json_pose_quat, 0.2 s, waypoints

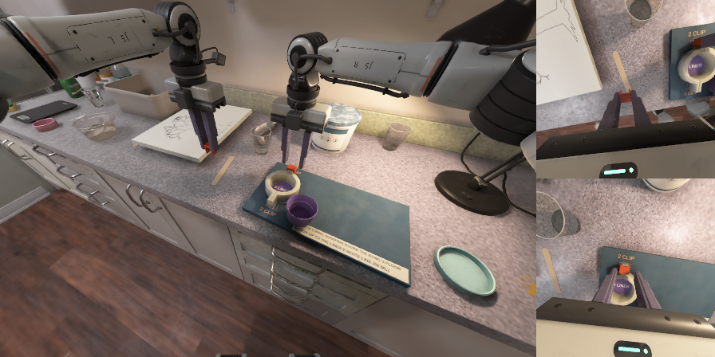R 554 -74 85, 0 0 -100, -46 -89 0, 40. L 575 165 124, 0 1 -100, -46 -89 -1, 24. Base. Head 0 45. Camera 152 0 414, 71 0 -71, 0 -100 0
{"right": {"position": [0.554, -0.074, 0.085], "rotation": [0.001, -0.971, 0.239, 0.000], "gripper": 0.040}, "left": {"position": [0.575, 0.165, 0.124], "rotation": [0.003, -0.971, 0.237, 0.001], "gripper": 0.024}, "base": [0.000, 0.000, 0.000], "head": [-0.002, 0.785]}

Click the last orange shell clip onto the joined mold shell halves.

{"right": {"position": [0.484, -0.104, 0.105], "rotation": [-0.001, -0.970, 0.242, -0.001], "gripper": 0.022}, "left": {"position": [0.515, 0.085, 0.124], "rotation": [0.001, -0.971, 0.237, 0.003], "gripper": 0.000}, "head": [0.006, 0.784]}
